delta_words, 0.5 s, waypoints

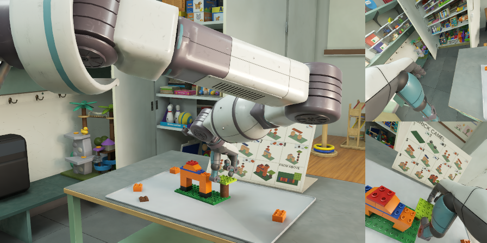R 143 446 1281, 1 100 4, 72 -3 69, 32, tips 24 23 136, 25 95 137, 9 56 78. L -436 56 1384, 0 100 0, 14 0 -99, 119, tips 22 14 152, 30 -130 154, 6 -130 154. Camera 522, 0 18 98, 100 1 0

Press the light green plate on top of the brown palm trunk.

R up 12 away 1 tipaway 0 open 2t498498504i499503504m500500502 L down 1 away 1 tipaway 0
